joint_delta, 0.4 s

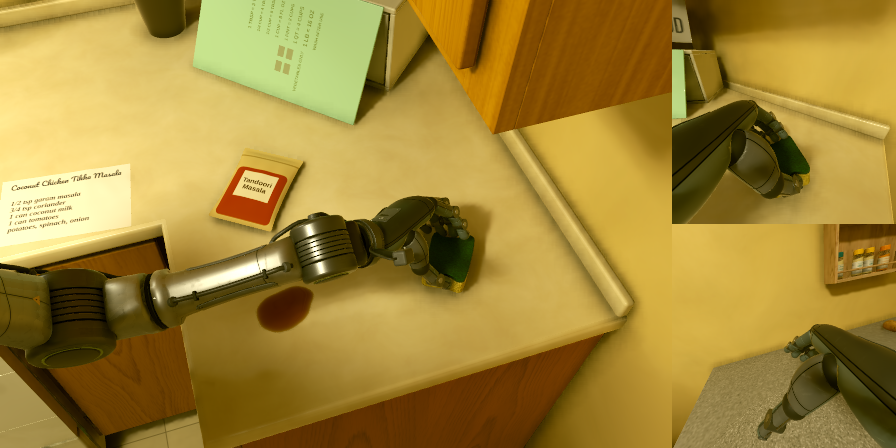R joints -3 61 100 58 -26 54, 627 -560 184, 52 53 -67, 82 -54 20, 114, tips 18 -13 147, 25 124 148, 5 125 149, -15 125 145, -33 123 122. L joints 23 12 80 -14 -47 75, 809 341 39, 58 -26 -77, -60 -77 -19, 68, tips 19 -14 148, 25 -98 149, 5 -103 149, -15 -99 145, -33 -98 130. Torso joints 904. Camera 482 -132 855, 18 57 -80, 95 -30 0

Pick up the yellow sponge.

L495501527507478493487t499498499i500499500m500502500r500501500l500501500
